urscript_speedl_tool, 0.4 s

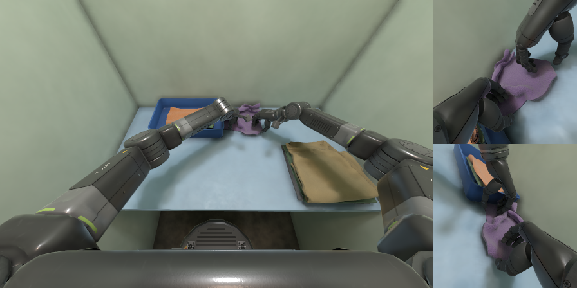R 220 557 515, -6 100 7, -67 -9 74, 36, tips 15 21 124, 21 72 125, 4 73 125, -13 73 121, -28 75 109. L 85 560 540, 2 100 5, -43 6 -90, 36, tips 15 -22 124, 21 -72 126, 4 -73 125, -12 -73 122, -27 -75 109. Base. Head 0 52. Camera 593, 0 81 59, 100 0 0

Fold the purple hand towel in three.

speedl(in_tool([0.000, -0.003, 0.025, 0.00, 0.00, 0.00]), a=5) # right
rq_move(158) # right
set_thumb([0.000, 0.000, 0.000]) # right
set_index([0.000, 0.000, 0.000]) # right
set_middle([0.000, 0.000, 0.000]) # right
set_ring([0.000, 0.000, 0.000]) # right
set_little([0.000, 0.000, 0.000]) # right
speedl(in_tool([0.000, 0.001, 0.024, 0.03, 0.01, 0.00]), a=5) # left
rq_move(160) # left
set_thumb([0.000, 0.000, 0.000]) # left
set_index([0.000, 0.000, 0.000]) # left
set_middle([0.000, 0.000, 0.000]) # left
set_ring([0.000, 0.000, 0.000]) # left
set_little([0.000, 0.000, 0.000]) # left
set_base([0.000, 0.000, 0.000])
set_head([0.00, 0.00])
